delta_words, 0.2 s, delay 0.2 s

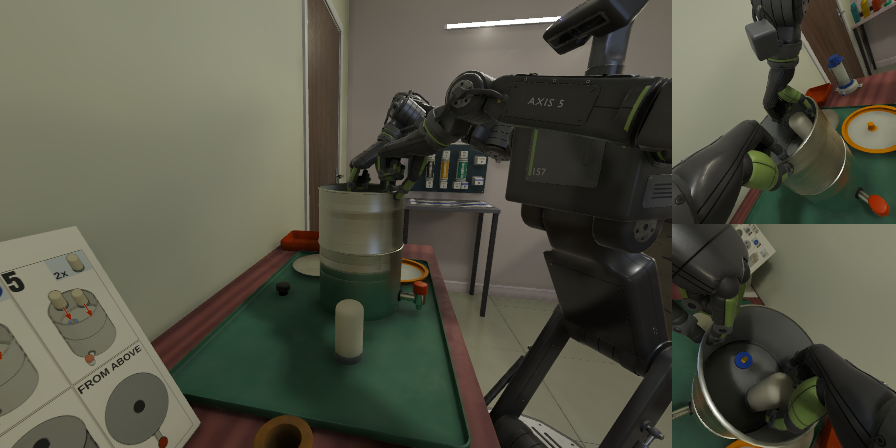R 75 104 723, -1 100 1, -96 0 -27, 39, tips 15 10 124, 15 84 126, 7 44 74, -10 40 66, -21 39 58. L 121 78 604, -17 97 20, 61 26 -75, 0, tips 16 -42 123, 17 -54 125, 6 -45 62, -10 -43 56, -22 -42 51. Base. Camera 359, 0 23 97, 100 -1 0

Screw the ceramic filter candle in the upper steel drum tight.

R right 0 ccw 4 close 11t500507500i500490500m500500501r500500500l500500501 L down 2 tipaway 0t503472486i507532480m500500500r500500500l501501501 B500500500
